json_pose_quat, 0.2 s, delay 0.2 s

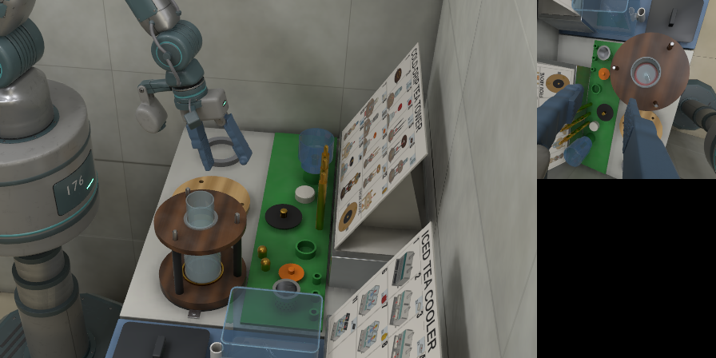R 493 10 269, 26 -2 -97, -95 -19 -25, 64. Base. Camera 1070 -1076 1213, -30 72 -63, 92 40 2
{"arm": {"position": [0.493, 0.010, 0.269], "rotation": [0.075, -0.762, 0.634, -0.108], "gripper": 0.064}, "base": [0.000, 0.000, 0.000]}

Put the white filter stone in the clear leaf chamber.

{"arm": {"position": [0.517, 0.097, 0.233], "rotation": [0.164, -0.680, 0.706, -0.109], "gripper": 0.060}}
